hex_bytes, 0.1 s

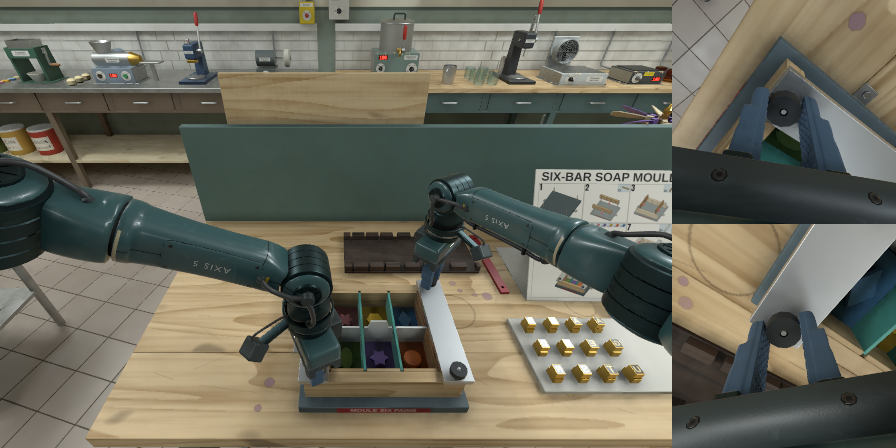R 199 496 488, 0 100 0, -67 0 -74, 26. L -38 498 290, 0 100 0, -43 0 90, 26. Base. Head 0 36. Camera 594, 0 59 81, 100 0 0

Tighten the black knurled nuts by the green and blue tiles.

8008008007FE80056DAC28008008008007FF568A1B800800800800800
